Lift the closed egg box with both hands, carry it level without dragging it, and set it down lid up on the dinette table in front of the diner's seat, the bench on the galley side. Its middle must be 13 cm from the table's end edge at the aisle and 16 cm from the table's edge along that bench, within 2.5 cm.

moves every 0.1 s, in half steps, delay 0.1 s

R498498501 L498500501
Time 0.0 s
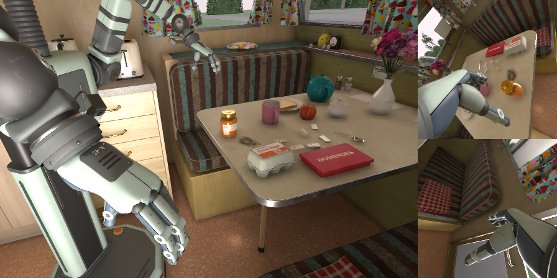C528 R481556308500600500594500467081t513490603i518589604m503590605r489590602e390497329 L497556506500600500406500533081t513510603i518411604m503411605r489410602e440478473

Rt506503501i500503499m500501500
Rt531522501i501508497m500508499r500503499
Rt549548489i503521488m500519496r499511496
Rt544570472i504527481m500530487r497524487
Rt512577460i504524481m500529483r496526483
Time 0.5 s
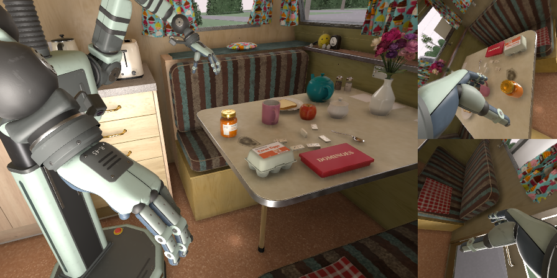C528 R481556307500600500594500467072t551517602i519602598m503602604r489596600e390497329 L497556506500600500406500533081t513510603i518411604m503411605r489410602e440478473

Rt490556467i502515486m500517489r497519486
Rt482531481i501505494m501508493r498510490
Rt487511495m501505495r499505495
hold
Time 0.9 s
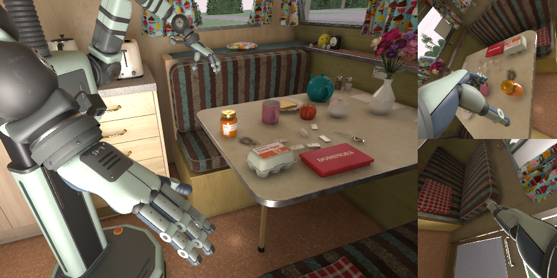C528 R481556308500600500594500467026t552583564i522619583m504625589r485620584e390497329 L497556506500600500406500533081t513510603i518411604m503411605r489410602e440478473

Rt495503500i500500499m500503497 Lt500501500i500498500
Ri500500499 Lt500507497i500492496m500495498r500498499
Lt500514493i500486492m500490494r500492496
Rt499501499i501504495 Lt499517489i500481487m500482488r500488493
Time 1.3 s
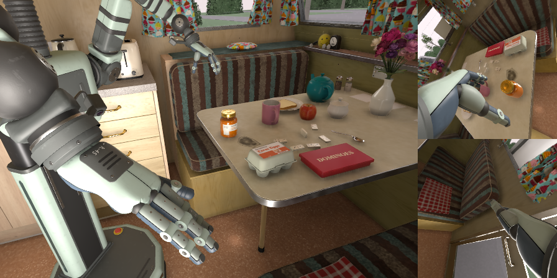C528 R481556308500600500594500467023t547587564i522617586m504629585r485622582e390497329 L497556506500600500406500533081t513513602i518409603m503408604r489409602e440478473

Ri501504495 Lt499515488i500485489m500486490r500482487
Li500490491m500491493
Lt501504495i500495495m500494495
Lr500496497
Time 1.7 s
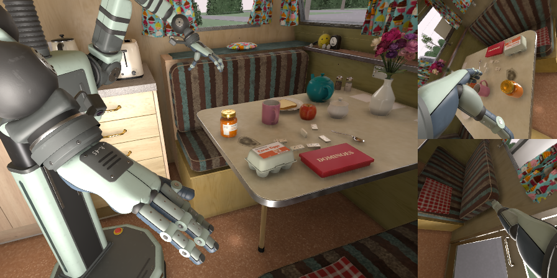C528 R481556308500600500594500467023t546587563i522618585m504629585r485622582e390497329 L497556506500600500406500533081t512530590i518391591m503393594r489391590e440478473

hold
R498500507503502501500 L499498498
R499500515509504501500 L504500492502504499500
R502502527516508503500 L510502484503506501500
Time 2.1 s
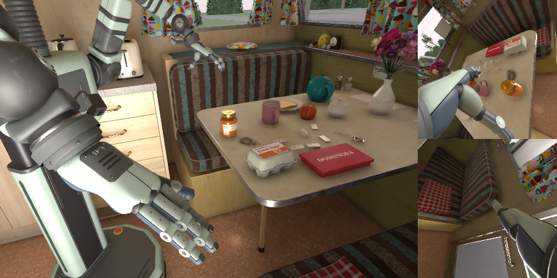C528 R481556308499600502594502466023t546587563i522618585m504629585r485622582e390497329 L497556506500600500406500533081t513531589i518390590m503389591r489389588e440479472

R505506540525514504500 L515502474504510501500
R508508550532516506500 L519504468504512501500
R508508550534516508500 L520504466505512503500
R508506550534516508500 L520504466507512502500
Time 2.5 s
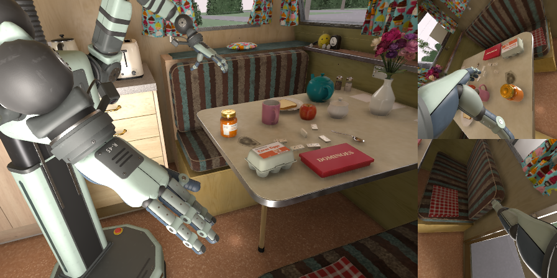C528 R483557318496598522590513458023t546587563i522618585m504629585r485622582e394498330 L501557500499600503409498541081t513531589i518390590m503389591r489389588e442480468

R508506550534514506500 L520504466506512500500
R508508550535514505500 L520504464504512501500
R510508549535514505500 L520502464504512501500
R510508549535514505500 L520504466506514500500
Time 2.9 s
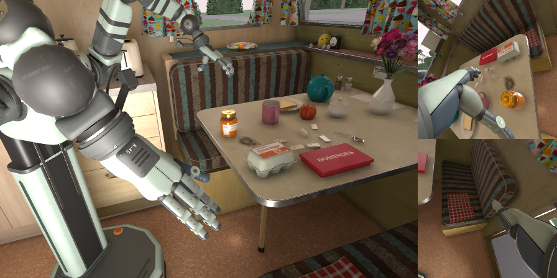C528 R485559329495588547584529454023t546587563i522618585m504629585r485622582e397502329 L506558492498600508413495549081t513531589i518390590m503389591r489389588e443483463

R512508549536514507500 L522504465507514502500
R514508548536512507500 L522504463505512503500
R514508548535512505500 L522504463504512501500
R514510548535512505500 L520504466506512500500
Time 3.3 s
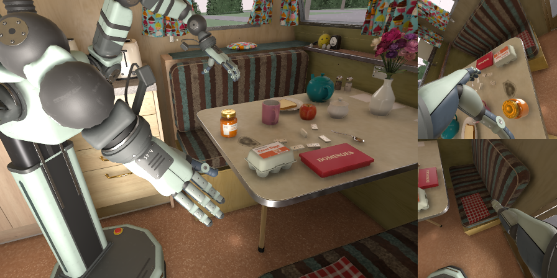C528 R488560341497572569577545456023t546587563i522618585m504629585r485622582e400507326 L511559484498599513418491557081t513531589i518390590m503389591r489389588e445485460

R514510548535512505500 L520502464506514500500
R515508546535510505500 L520504464504514501500
R517508545536510507500 L522504463505514503500
R519508546536510507500 L522504465507512502500
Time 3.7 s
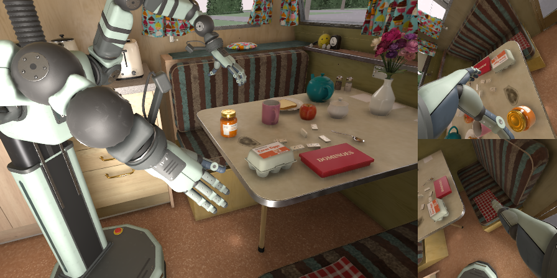C528 R492562351501551586571560464023t546587563i522618585m504629585r485622582e403515324 L516560476499598517424488564081t513531589i518390590m503389591r489389588e447488457

R519510546536510507500 L522504465506512500500
R519510546538510506500 L522504463504514501500
R521508546538508506500 L522504463504514501500
R521508546535508505500 L522504465507512502500
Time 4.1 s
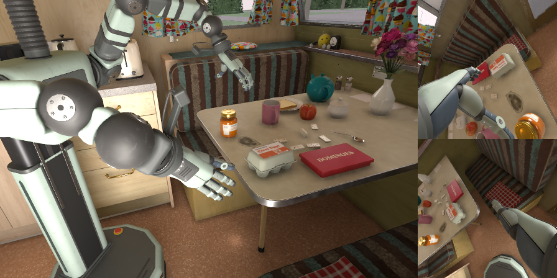C528 R497563361505525597565572477023t546587563i522618585m504629585r485622582e406525322 L521561467500598522431484571081t513531589i518390590m503389591r489389588e449491455

R523508545536508507500 L522504465507512502500
R525508542536508507500 L522504463504514501500
R525508544536508507500 L520504464504514501500
R525508544537508509500 L522504463506514500500
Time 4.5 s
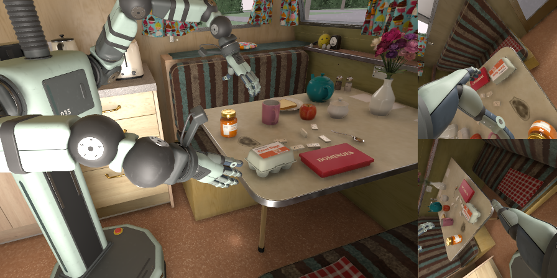C528 R503564371510499599561579495023t546587563i522618585m504629585r485622582e410536323 L527562459501596527439480577081t513531589i518390590m503389591r489389588e452494454

R527508544537506509500 L522504465506514500500
R529508543537506509500 L522504463507514502500
R529508543537506509500 L522504463507514502500
R529506543535506510500 L522504463504514501500
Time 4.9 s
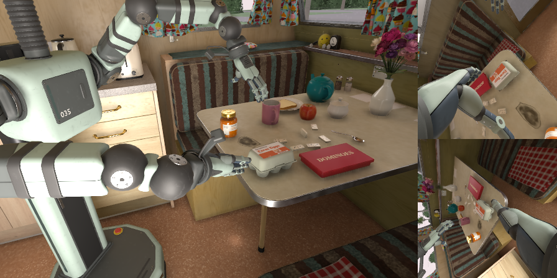C528 R510565380516472595555582515023t546587563i522618585m504629585r485622582e415548327 L532563451503595532448474581081t513531589i518390590m503389591r489389588e457498455

R530506541535506511500 L522504465504512501500
R532506540535506511500 L522504463507514502500
R532506540535504511500 L522504463507514502500
R535504541535504511500 L521506461504514501500
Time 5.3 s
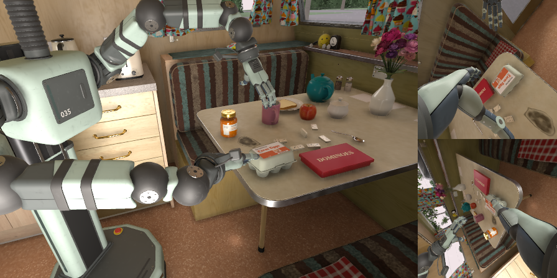C528 R518566388523449583549580535023t546587563i522618585m504629585r485622582e421559335 L538564442505593536457470585081t513531589i518390590m503389591r489389588e463505459

R534504539536504513500 L521506461504514501500
R533504537536504513500 L522504463506514500500
R535502537534504514500 L522502465506512498500
R529502530527504512500 L517500473504510499500
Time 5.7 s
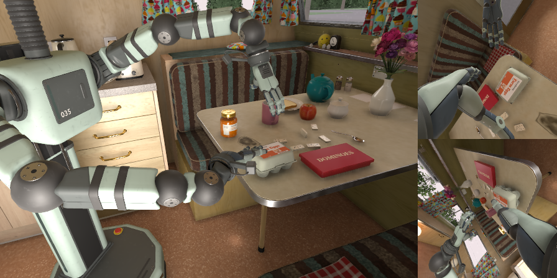C528 R526566395531432566542572555023t546587563i522618585m504629585r485622582e428567347 L543566434508592539466466588081t513531589i518390590m503389591r489389588e472518465

R517500520518502509500 L506498481503508501500
R505498509510502505500 L498498488
L494500496502502499500
R496498501
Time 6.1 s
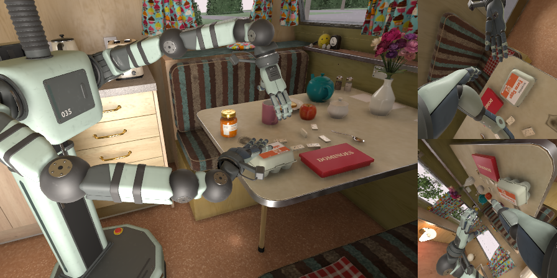C528 R531566399536426557539567563023t546587563i522618585m504629585r485622582e429569352 L546566430509591540470464588081t513531589i518390590m503389591r489389588e473523464

hold
hold
hold
hold
R494496500
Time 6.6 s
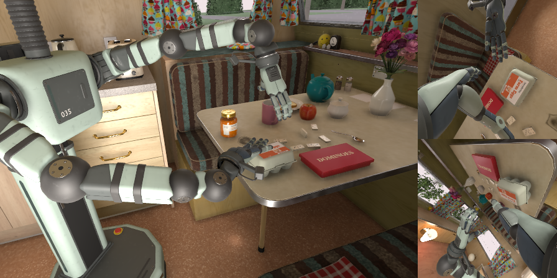C528 R531566399536426557539567563023t546587563i522618585m504629585r485622582e430569352 L546566430509591541471463588081t513531589i518390590m503389591r489389588e473523464

R492496501
hold
hold
hold
R496500501 L492502503e503512501
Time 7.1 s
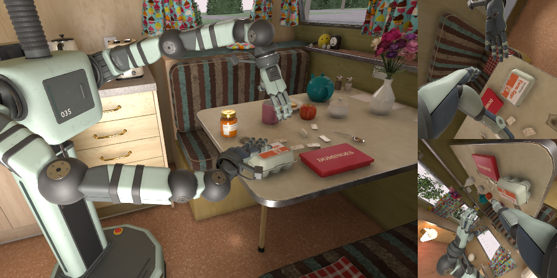C528 R530566399536426557539567563023t546587563i522618585m504629585r485622582e429569351 L546566430509591541471463588081t513531589i518390590m503389591r489389588e473523464

R496510501e505512509 L492512503e503522501
R496526501e505528509 L494526502e502534499
R496538499e505538509 L494540502e502544499
R496546499e506540511 L494550500e502548499
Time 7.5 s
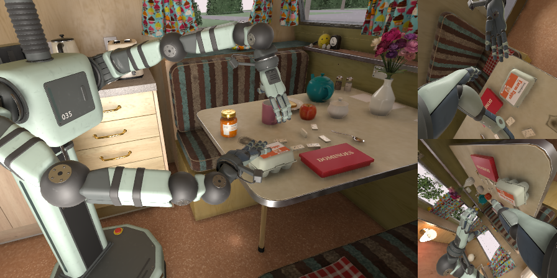C528 R530571399536426557539567563023t546587563i522618585m504629585r485622582e429575352 L546570430509591541471463588081t513531589i518390590m503389591r489389588e473529464

R496542501e506538511 L494546502e502546499
R496538501e504536507 L492538503e500542500
R496536499e504536505 L492536503e500542500
R496536499e504536507 L492538501e500544500
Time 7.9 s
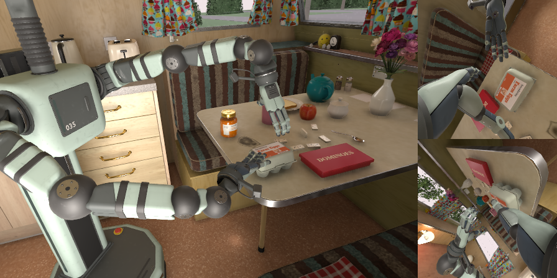C528 R530580399536426557539567563023t546587563i522618585m504629585r485622582e429584352 L546580430509591541471463588081t513531589i518390590m503389591r489389588e473537464

R497536499e504536507 L494538500e502544499
R498538501e504536507 L494538502e500544500
R496538501e504538507 L494540502e500544500
R496534501e504536505 L494536502e500542500
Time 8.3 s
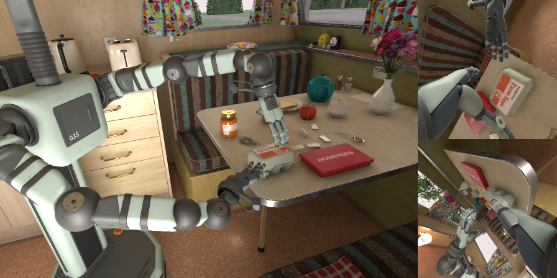C528 R530589399536426557539567563023t546587563i522618585m504629585r485622582e429592353 L546589430509591541471463588081t513531589i518390590m503389591r489389588e473546464

R496534501e504536505 L494534500e500544500
R496534499e504538505 L494536500e502544499
R496530499e503536503 L494532502e500542500
R496518501e503528501 L494520502e500534500
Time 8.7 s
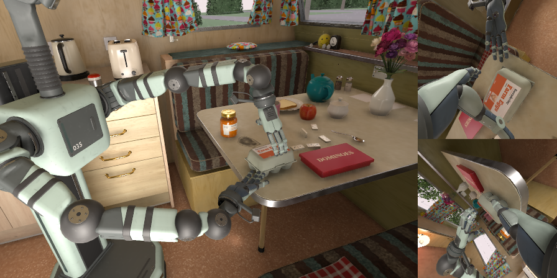C528 R530597399536426557539567563023t546587563i522618585m504629585r485622582e429601352 L546597430509591541471463588081t513531589i518390590m503389591r489389588e473555464

Re503510501
hold
hold
hold
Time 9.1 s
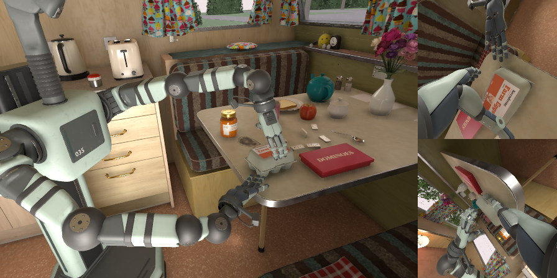C528 R530598399536426557540567563023t546587563i522618585m504629585r485622582e429602351 L546598430509591541471463588081t513531589i518390590m503389591r489389588e473556464

hold
R499502503 L499508503498498501500
L501516504498494501500
R499502504 L504524507496488501500
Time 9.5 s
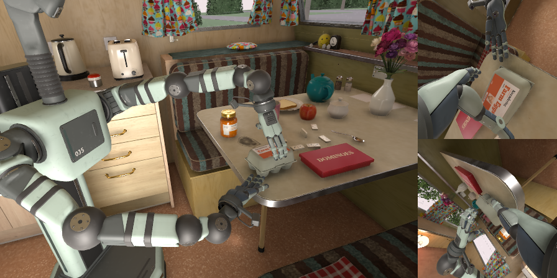C528 R530599399536426557539567563023t546587563i522618585m504629585r485622582e430602352 L546600430508591540470464588081t513531589i518390590m503389591r489389588e473557464

R499502504 L506524506492484501500
R500502506 L506524506491482503500
R500500506 L504522505492482503500
R500500506 L504524505492484503500
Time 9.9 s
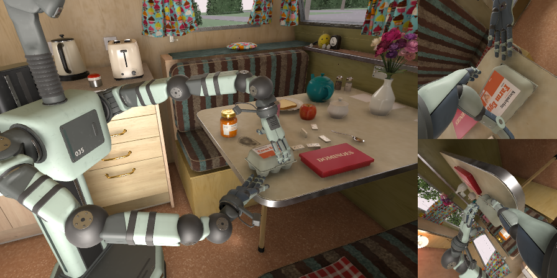C528 R531600400536426557539567563023t546587563i522618585m504629585r485622582e430602354 L549605431502593536460468586081t513531589i518390590m503389591r489389588e474560465

R497502505 L504526505494486502500
R498502507 L504532507496490501500
R501502508 L502534506
R501500508 L499530504
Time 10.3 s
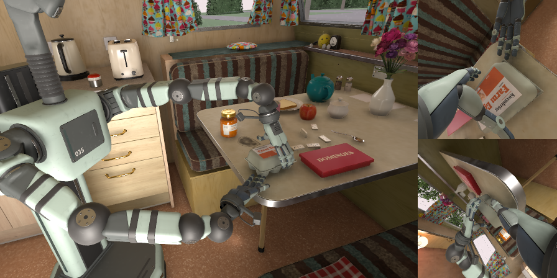C528 R532600401536426557539567563023t546587563i522618585m504629585r485622582e431602356 L551612432497595532452470583081t513531589i518390590m503389591r489389588e475564465

L497522505
R496498501 L495510504
R496498501
hold
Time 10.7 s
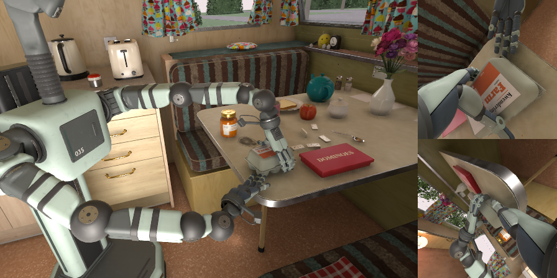C528 R532601402536426557540567563023t546587563i522618585m504629585r485622582e432602356 L551615433498594533452470583081t513531589i518390590m503389591r489389588e475565465

R498498501 L494506502
Lt500498502i500503502m500502501r500503502
Lt500495505i500506505m500505504r500506504
Lr500506504
Li500505504m500504504r500505504
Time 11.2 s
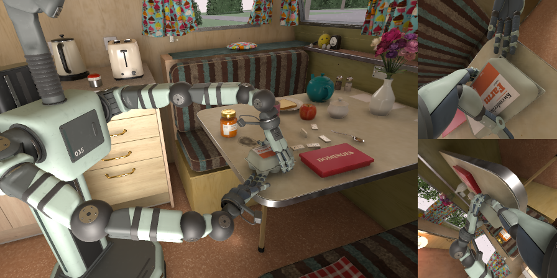C528 R532600402536426557539567563023t546587563i522618585m504629585r485622582e432602357 L551615433498594533452470583081t512530590i518393593m503392593r489393590e475565465

Li500506505m500505504r500504503
Li500506504m500505504r500504503
Lt500496503i500507504m500505504r500504503
Lt500495504i500508505m500505504r500504503
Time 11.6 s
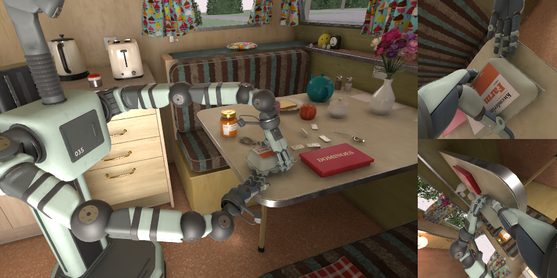C528 R532601402536426557539567563023t546587563i522618585m504629585r485622582e432602357 L551615433498594533452470583081t513528592i518400598m503398598r489398594e475565465

Lt500495503i500506503m500505503r500504503
Lt500501500i500501501m500506504r500505503
Li500500499m500506503r500505503
Lm500506503r500505503
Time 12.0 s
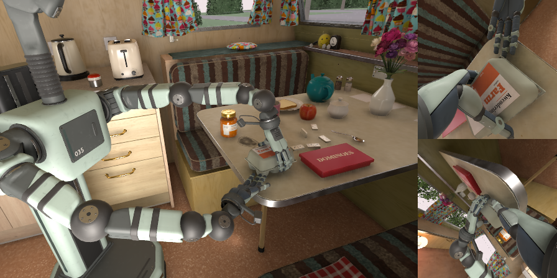C528 R532600402536426557539567563023t546587563i522618585m504629585r485622582e432602357 L551615432498594533452470583081t513526595i518403600m503404602r490403598e475565465

Lm500506503r500504503
Lt500500499m500505502r500504503
Li500499500m500505501r500502501
Lt500497501i500501500m500501500r500502501
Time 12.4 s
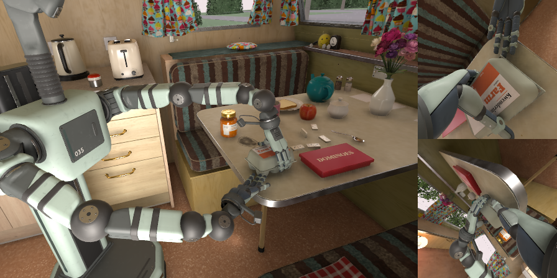C528 R532600402536426557539567563023t546587563i522618585m504629585r485622582e432602357 L551615432498594533452470583081t513528593i518403599m503410605r490407601e475565465

Lt500491505i500505502m500503500r500504501
Lt500485508i500509503m500505500
Lt500484508i500509503m500506501r500505501
Lt499487505i500511504m500510501r500506502
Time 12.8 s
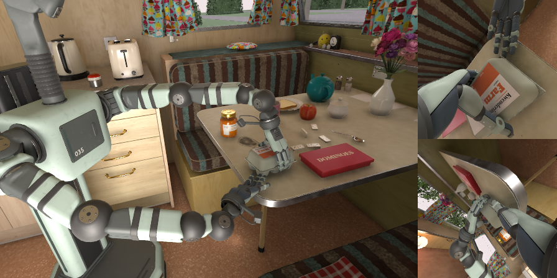C528 R532600402536426557539567563023t546587563i522618585m504629585r485622582e432602356 L551615433498594533453470583081t513520598i518406600m503411605r489407601e475565465

Lt499488504m500511501r500507502
Lt500490504i500510504
Lm500511501r500507502
Lt500491503i499511504
R499498504 L496504501
